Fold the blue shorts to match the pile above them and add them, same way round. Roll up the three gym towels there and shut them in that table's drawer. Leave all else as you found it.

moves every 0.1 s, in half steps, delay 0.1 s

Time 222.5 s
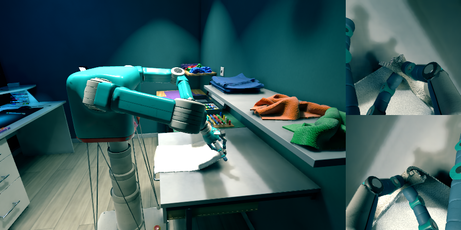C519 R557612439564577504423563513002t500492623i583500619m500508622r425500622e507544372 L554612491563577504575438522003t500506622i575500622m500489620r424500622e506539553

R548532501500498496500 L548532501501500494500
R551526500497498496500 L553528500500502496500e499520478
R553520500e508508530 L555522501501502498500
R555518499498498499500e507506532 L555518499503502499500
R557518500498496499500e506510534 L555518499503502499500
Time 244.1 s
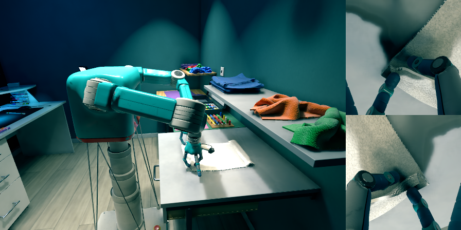C519 R519629435495600499403495478018t500484623i595500609m500515623r407500611e507543372 L517629489495600500598505483019t500516623i597500608m500484623r408500612e506541552

R479492501501500489500 L474492499501500489500m500499500
R478498499500500491500 L474496499500500491500e502490496
R478500499502500492500 L474498499500500491500m500501500
R485504500501500494500 L481504498501500494500
R491510500500500496500 L490508498500500496500
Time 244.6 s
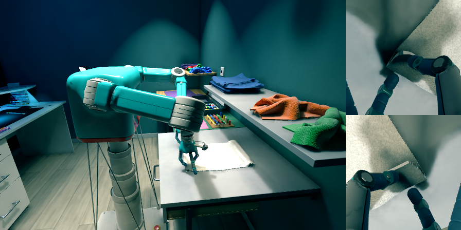C519 R514627435506600500403506479020t500483623i595500609m500517623r407500611e506542370 L512628489506600500599494484021t500517623i597500608m500483623r408500612e506538552

R493512501500500496500 L496510500500500496500
R495512502500500496500 L496510500500500496500
R496506500 L495506497
hold
hold
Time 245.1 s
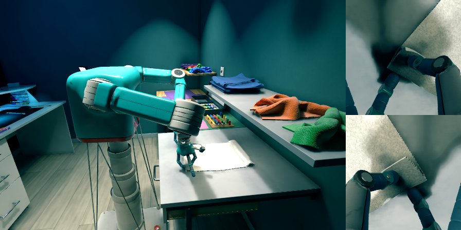C519 R513630435510599500403510479020t500483623i595500609m500517623r407500611e506545371 L510630488510599500598490484020t500517623i597500608m500483623r408500612e506540551

hold
R497500501 L497500501501502498500
R493504501501498498500 L495504502
R493506501 L495508502
R496506500 L496506500
R498504499 Lt500500499
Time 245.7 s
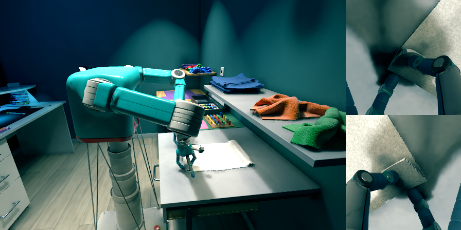C519 R512631435511599501403511478021t500483623i595500609m500517623r407500611e506546371 L510631489511599500598489483020t500517623i597500608m500483623r408500612e506541551

R498502499
hold
Rt500500501
Lm500501499
Lt500496499i498500502m500507497r497500497
Lt500492497i495500504m500512494r499500500
Rt500504500m500496500r497500497 Lt500487494i495500504m500518490r502500501
Rt500505500m500495500 Lt500481488i495500504m500526482r503500502
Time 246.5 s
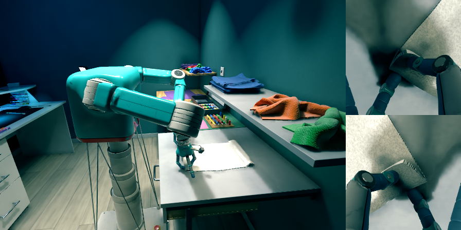C519 R512632435511599501403511478020t500483623i595500609m500517623r407500611e506546371 L510632489511599500598489483013t500515622i595500610m500489621r408500612e506541550

Rt500505500m500495500 Lt500479485i495500504m500527478r505500504
Rt500500499m500495500 L499500502i495500504r506500504
Rm500494500 L500502500i494500504m500525478
Rm500493499 Lt500480485i494500504r504500503
Rm500493499 Li494500504r505500503
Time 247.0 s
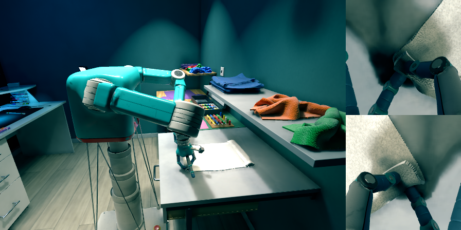C519 R512632435511599501403511478013t500485623i595500609m500512624r407500611e506546371 L510632489511599500598489483001t500510619i587500616m500496617r415500617e506541550

Rt500499500m500493499 Li495500503
Rm500492500 Lr501500501
Rm500492501 Lr501500501
Rm500492500 L499502502i498500501r501500500
Rt500512495i499500500m500482487r498500498 Lr498500499
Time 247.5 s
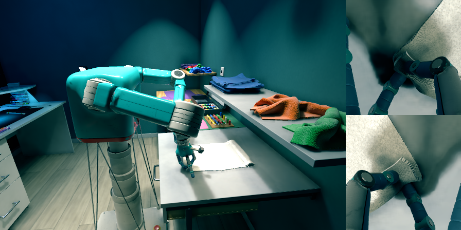C519 R512632435511599501403511478009t500483623i595500609m500505626r407500611e506546371 L510632489511599500598489483001t500510619i580500620m500496617r418500619e506541550

Rt500523487i497500502m500469471r501500500 Lr497500498
Rt500530479i495500504m500464457r503500502 Li499500501
R496502498t500528480i495500504m500465460r504500503
Ri497500502m500465461r503500502
Ri498500502r502500501 Li502500499
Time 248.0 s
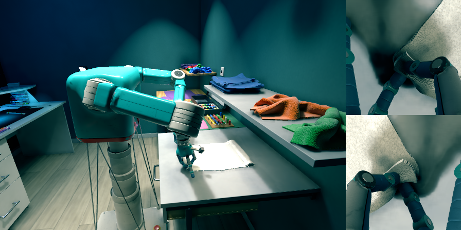C519 R512632435511599501403511478002t500485622i588500615m500500623r413500616e506546371 L510632489511599500598489483000t500510619i579500621m500496617r418500619e506541551

R498502499 Li503500498
Ri499500500r499500499 Li503500498
hold
Rt500526482i497500502r497500498 Li499500500
R498504499i495500503
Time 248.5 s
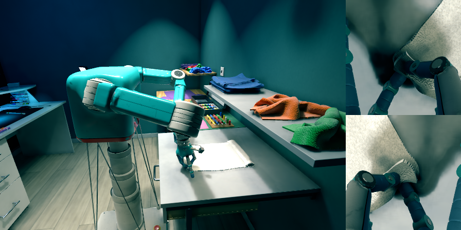C519 R512632435511599501403511478002t500486622i584500618m500500623r419500620e506546371 L510632489511599500598489483000t500510619i582500619m500496617r418500619e506541551

L498504499i498500501
Ri498500501 Li497500501
Ri499500500 L499502502
Ri499500500 Li497500501
Ri498500501 Li498500501
R499500497498500504500i497500501 L500502500501500503500i498500501
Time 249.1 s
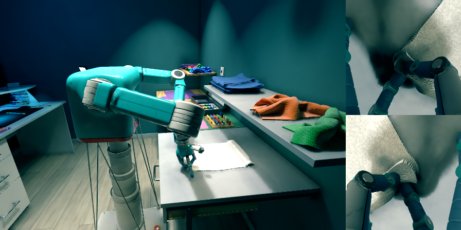C519 R512632435511599501403511478002t500486622i579500620m500500623r418500619e506546371 L510632489511599500598489483000t500510619i577500621m500496617r418500619e506541550

R501494498499502513500i497500501 L502494501501498512500
R504486497499502522500 L505484503499494522500
R506480496499502526500i499500501 L508478502499492526500
R507476499498504528500 L511474501499494526500m500525478
R512478499497502525500 L515476500500496524500
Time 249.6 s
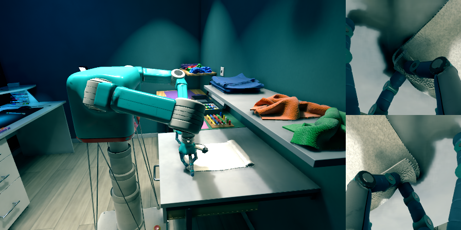C519 R513629435495600500402495479001t500486622i576500622m500500623r418500619e506544371 L511629489495600500599505487000t500510619i575500622m500496617r417500619e506541552

R518480500497500525500 L520480500499498526500
R521482499499500526500 L522482501499500526500
R523482498499502526500 L523482502499502526500
R521482497499502526500i500500499 L522482501500502524500
R518484500499500526500 L519484502500500524500
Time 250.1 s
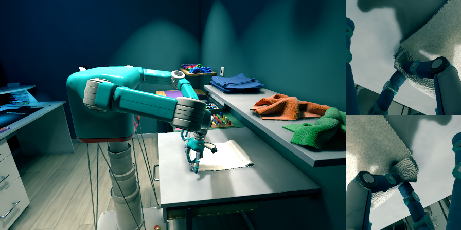C519 R518624435471596499406471481001t500486622i576500622m500500623r418500619e508543374 L516624489471596499595529488000t500510619i575500622m500496617r417500619e506543551

R510494498498500528500 L512494503499500526500
R501506498498500528500 L501506503500500529500
R496512498498500528500 L496512500499500530500
R494512499498500528500i500500501 L496512500498500528500
R491512500499500522500 L493512501500500520500
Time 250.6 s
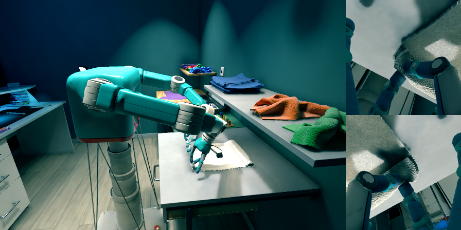C519 R519624435446584498417447481000t500487621i576500621m500500623r418500619e509549382 L517625489446584498584553487000t500509619i575500622m500496617r417500619e505550544

R487514499498500514500 L487514500500500513500
R486514498499500511500i499500500 L484514501499500511500
R485514500499500511500 L486514502499500511500
hold
R496500498 L497500501
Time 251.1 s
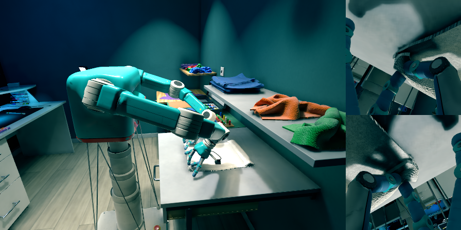C519 R516628435435576497425436481000t500487621i575500622m500500623r417500619e508556387 L514629489435576498576564487000t500509619i575500622m500496617r417500619e503557539

hold
hold
R504496500501500494500e504488497 L504496502501500494500
R512494499502500486500 L509492500500502487500
R513494500502498481500 L511490501500502482500
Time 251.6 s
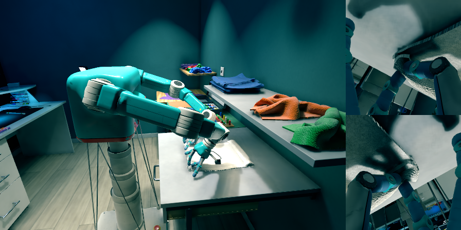C519 R517628435438578498423438481000t500487621i575500622m500500623r417500619e508555387 L515629489438578498578561487000t500509619i575500622m500496617r417500619e503557539

R512494499501498483500 L511492501500502485500
R507494499501500489500 L506494501500500491500
hold
Rm500465462
hold
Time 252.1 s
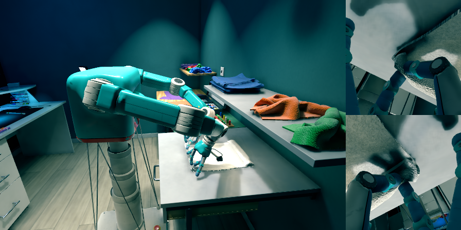C519 R519628435446584498418447480000t500487621i575500622m500500623r417500619e509552384 L517628489445584498583554486000t500509619i575500622m500496617r417500619e504553542

R500498500 L500498500t500480486r497500498
R503498499501498498500t500519488i506500497m500474475r496500497 L504498502500502496500t500485491i505500497m500518486r496500498
R504498500500498496500t500508497i512500494m500496492r494500496 L505498503499502493500t500497499i512500494m500503499r491500493
R507496499501498494500t500499501i516500491m500513499r489500492 L508498502499502493500t500505503i516500491m500490505r493500495
R507496499502498492500t500496502m500514500 L508498502500502491500t500506503i513500491m500488505r490500492
R509496500498498481500t500495503i509500493m500513501r494500496 L509498500504502482500t500506503i510500492m500488505r493500494
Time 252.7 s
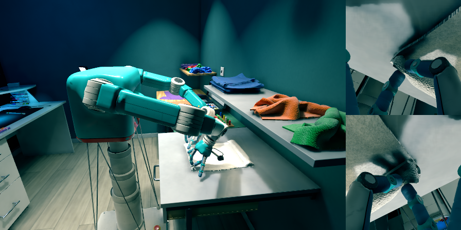C519 R521628435449586498416450478006t500488622i589500615m500507621r410500614e509551384 L519628489449586498585550484008t500512622i589500615m500491620r410500614e504552542

R510496502496498471500t500497501m500507501r497500497 L510496498508502473500t500503501m500494502
R510496502493498468500m500502501r496500496 L510496498510500469500i505500495m500499500r497500497
R511496501493500468500i503500497r496500497e504470495 L510496498510500469500t500499500i502500498
R509496500492500470500 L509496500509502471500i502500498m500501500
R506498501493498472500i503500497 L507496499508502473500
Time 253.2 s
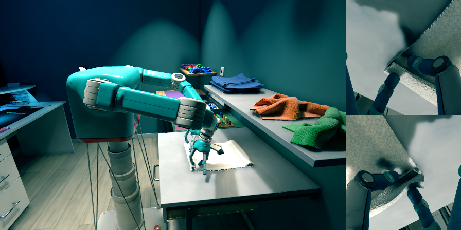C519 R525628435473596492406472479019t500484623i593500612m500516623r404500609e509545381 L523628489473596506595528486019t500516623i594500610m500484623r407500611e506546544

R504500502495496473500 L504498500508502473500
R504498500497498474500 L504498500507502475500
R503496499497498483500 L503498499503502484500
hold
hold
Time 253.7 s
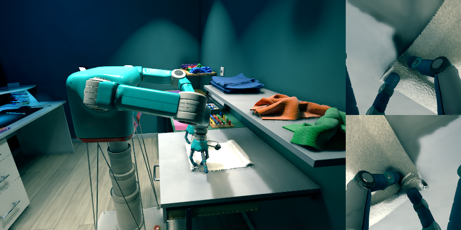C519 R527628435493599488403491478019t500484623i592500612m500516623r404500608e510541381 L525628489493599512599509486018t500515624i595500610m500484623r407500611e507540543

hold
R494486499514502493500m500501500 L495484497488500492500t500501500m500499500
R489476499526502486500 L488474497476502485500
R480482500519500482500 L478478496482502483500
R473492501508498484500 L468490498494500484500
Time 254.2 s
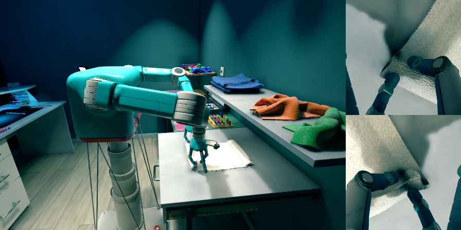C519 R526625435500600499402500478020t500484623i592500612m500517623r404500608e508539375 L524625489500600501599500484019t500516624i595500610m500484623r407500611e506537548

R473498501500500485500 L467496500500500485500
R474500499500500485500e499496497 L469500501500500485500e502486496
R483510499501500487500 L478510501501500489500
R491520500502500492500 L489522499502500492500
R496528500501500494500 L496528500501500494500
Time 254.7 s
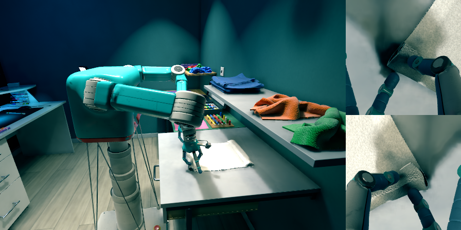C519 R520627435514599501403514478020t500484623i592500612m500517623r404500608e507539372 L517627489513599501598487484020t500516624i595500610m500483623r407500611e507534550

R496526500499500493500 L496526500501500494500
R496514500 L496514500500500496500
hold
hold
Lt500500499
Rt500504500m500499502 Lt500495500i501500499m500504500
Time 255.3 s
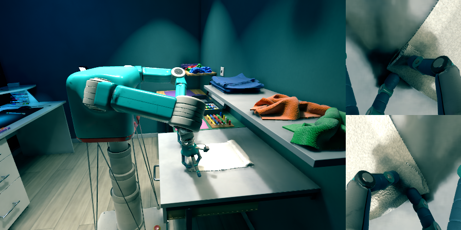C519 R520631435517599501404517478018t500484623i592500612m500515622r404500608e507542372 L517631488518598501597483484020t500516623i595500610m500484623r407500611e506538548

Rt500505500m500498501 Lm500505500
Rt500505500m500498501 L498502499t500495500m500505500
Rt500505500m500497501 Lt500500499m500506499
Rt500505500 L497502501m500507499
Rt500506500m500497501
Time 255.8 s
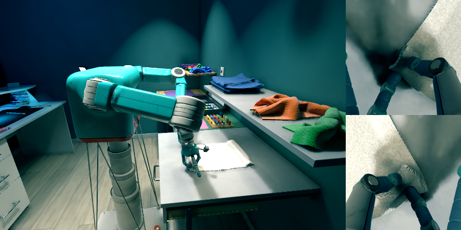C519 R520631435517599501404517478009t500489624i592500612m500511622r404500608e507543372 L517631488518598501597482484014t500515624i594500610m500488624r407500611e506538548

Rt500507499m500496500 Lm500506500
Rt500508499m500495500 Lm500507499
Rt500513492i503500498m500484491r502500501 Lm500508500
R501502498t500523483i501500500m500470477r504500503 Lm500509501
R501502498t500530474i497500502m500461463r505500504 L500502500m500510500
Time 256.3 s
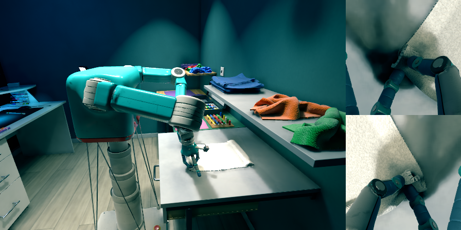C519 R520631435517598501404517478002t500494624i594500611m500509623r405500610e507542372 L517631488518598501597483484009t500516623i594500610m500493626r407500611e506538548

Ri494500505r505500504 Lt500487494i501500499m500519485r498500499
Ri494500504r505500504 Lt500476486i498500501m500532470r501500501
Ri497500502r505500504 L499502502t500470479i496500503m500536458r504500503
Ri498500501r506500504 Lt500473480i495500504m500537460r505500504
Ri495500503r506500504 Li496500503r505500504
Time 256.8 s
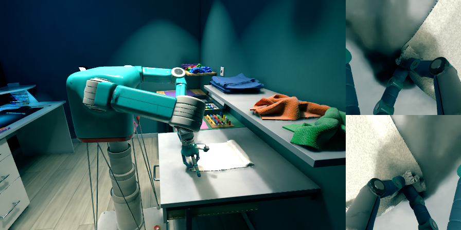C519 R520631435517598501404517478001t500494624i586500617m500509623r412500615e507542372 L517631488518598501597483484001t500513622i589500615m500499624r408500613e506538548

Rr506500504 L497502501r505500504
Ri495500503r506500503 Li498500501r505500504
Rr506500503 L497502501
R501502498i497500501
Rr505500502 L497504501i502500499
